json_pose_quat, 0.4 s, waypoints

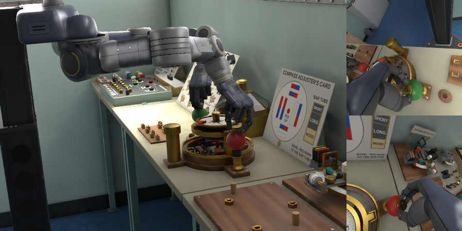R 500 -255 149, -14 15 -98, 66 -72 -21, 20, tips 13 29 124, 24 65 125, 6 64 125, -10 43 56, -22 42 51. L 496 60 149, 14 14 -98, 63 75 20, 20, tips 16 -28 124, 24 -65 126, 6 -61 125, -10 -42 56, -22 -42 51. Base. Camera -52 -1599 588, 25 93 -26, 96 -28 -6
{"right": {"position": [0.500, -0.255, 0.149], "rotation": [0.097, -0.927, -0.361, 0.037], "gripper": 0.020, "thumb": [0.013, 0.029, 0.124], "index": [0.024, 0.065, 0.125], "middle": [0.006, 0.064, 0.125], "ring": [-0.010, 0.043, 0.056], "little": [-0.022, 0.042, 0.051]}, "left": {"position": [0.496, 0.060, 0.149], "rotation": [0.039, 0.341, 0.935, 0.092], "gripper": 0.020, "thumb": [0.016, -0.028, 0.124], "index": [0.024, -0.065, 0.126], "middle": [0.006, -0.061, 0.125], "ring": [-0.010, -0.042, 0.056], "little": [-0.022, -0.042, 0.051]}, "base": [0.000, 0.000, 0.000]}

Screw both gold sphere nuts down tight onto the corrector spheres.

{"right": {"position": [0.499, -0.255, 0.150], "rotation": [0.103, -0.995, 0.006, -0.001], "gripper": 0.003, "thumb": [0.020, 0.043, 0.121], "index": [0.023, 0.059, 0.123], "middle": [0.006, 0.060, 0.123], "ring": [-0.010, 0.042, 0.056]}, "left": {"position": [0.494, 0.062, 0.150], "rotation": [0.071, 0.660, 0.744, 0.076], "gripper": 0.005, "thumb": [0.015, -0.040, 0.121], "index": [0.023, -0.058, 0.124], "middle": [0.006, -0.057, 0.123], "little": [-0.021, -0.041, 0.052]}}
